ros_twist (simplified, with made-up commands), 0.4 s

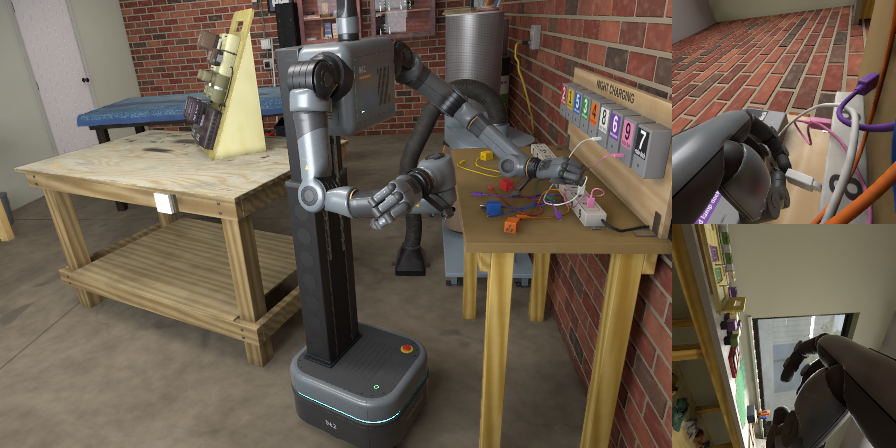R 384 -489 1055, -59 -65 -49, 45 -76 47, 16, tips 17 24 107, 26 69 109, 6 44 75, -13 40 67. L 667 254 941, 90 23 -38, -43 67 -61, 0, tips 13 -40 107, 24 -51 110, 6 -44 64, -13 -42 57. Base. Camera 844 -1241 1438, -54 75 -39, 83 56 -8

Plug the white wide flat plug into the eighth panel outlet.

right_twist: {linear: {x: 0.000, y: 0.000, z: 0.000}, angular: {x: 0.00, y: 0.00, z: 0.00}}
right_gripper: {position: 0.016}
right_thumb: {thumb_x: 0.000, thumb_y: 0.000, thumb_z: 0.000}
right_index: {index_x: 0.000, index_y: 0.000, index_z: 0.000}
right_middle: {middle_x: 0.000, middle_y: 0.000, middle_z: 0.000}
right_ring: {ring_x: 0.000, ring_y: 0.000, ring_z: 0.000}
left_twist: {linear: {x: -0.001, y: 0.007, z: -0.006}, angular: {x: 0.00, y: 0.00, z: 0.00}}
left_gripper: {position: 0.000}
left_thumb: {thumb_x: 0.001, thumb_y: -0.004, thumb_z: -0.003}
left_index: {index_x: 0.000, index_y: 0.001, index_z: -0.002}
left_middle: {middle_x: 0.000, middle_y: 0.000, middle_z: 0.000}
left_ring: {ring_x: 0.000, ring_y: 0.000, ring_z: 0.000}
cmd_vel: {linear: {x: 0.000, y: 0.000}, angular: {z: 0.000}}
